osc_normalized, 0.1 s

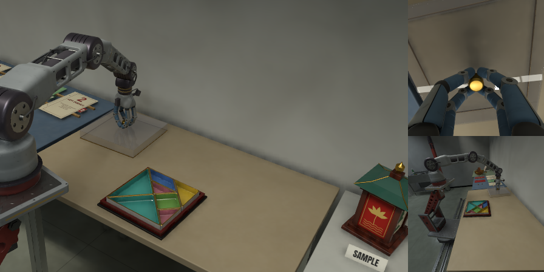R 838 306 57, 0 0 -100, 6 -100 0, 3, tips 19 -9 147, 18 10 147, -18 7 147, -18 -8 147. Base. Camera -315 -974 1027, 70 51 -51, 63 -77 9

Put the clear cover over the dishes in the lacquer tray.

[0.000, 0.000, 0.000, 0.000, 0.000, 0.000, 1.00, 0.000, 0.060, -0.027, 0.000, -0.079, -0.038, 0.000, -0.064, -0.042, 0.000, 0.055, -0.039, 0.000, 0.000, 0.000]
